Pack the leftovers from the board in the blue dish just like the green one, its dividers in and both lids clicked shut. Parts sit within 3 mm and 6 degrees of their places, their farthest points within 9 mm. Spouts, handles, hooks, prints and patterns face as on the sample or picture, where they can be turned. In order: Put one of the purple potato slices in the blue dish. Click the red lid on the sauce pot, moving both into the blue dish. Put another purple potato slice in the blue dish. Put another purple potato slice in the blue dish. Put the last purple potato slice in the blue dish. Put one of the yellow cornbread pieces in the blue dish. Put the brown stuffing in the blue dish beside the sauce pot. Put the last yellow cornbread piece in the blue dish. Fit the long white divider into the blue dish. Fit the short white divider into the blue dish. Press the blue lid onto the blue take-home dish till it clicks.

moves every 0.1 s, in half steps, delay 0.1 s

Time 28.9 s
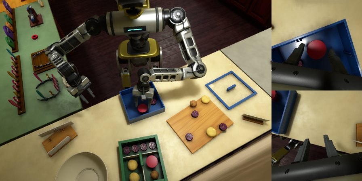C558 R418701361527594479437500422036e363673427 L492719357493594466402500520063e564684390

L571462479500464500500e540474501
L584478474500464500500e555468508
L596492473498464498500e565464515
L604498470498466498500
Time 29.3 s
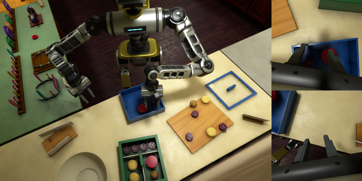C558 R418701361527594479437500422036e363673427 L509713352502594465400500493058e576677391

L606500470500466500500
L606500470500464500500
L606500470498464498500
L606500470498466498500
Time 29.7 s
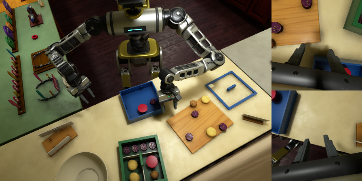C558 R418701361527594479437500422036e363673427 L532713346512593466405500467058e588673399

L606500470500466498500
L606500470500466498500
L606500470498466498500
L606500470498464500500
